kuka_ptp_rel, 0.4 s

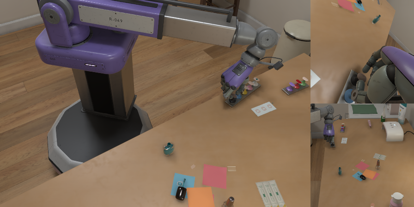R joints -92 86 212 154 109 -50, 116 637 30, -4 4 -100, 74 -67 -5, 5, tips 18 31 104, 18 65 105, 6 36 87, -8 31 78, -18 32 71. Torso joints 520. Camera 859 510 766, -65 -14 -74, -22 97 1

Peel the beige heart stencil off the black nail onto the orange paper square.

PTP_REL {A1 -0.34, A2 -0.24, A3 3.2, A4 -1.28, A5 1.12, A6 -0.07}
